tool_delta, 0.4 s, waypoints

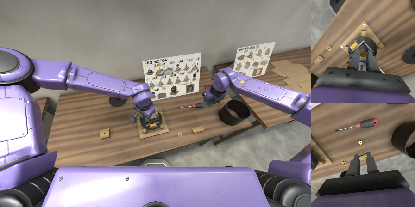R 300 543 340, 1 100 0, 100 -1 8, 23. L -53 545 260, 1 100 -1, -79 1 62, 23. Base. Head 0 57. Camera 714, 0 84 54, 100 0 0

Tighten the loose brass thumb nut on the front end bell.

R500500500 L500499481499500449500 B500500500 E500499
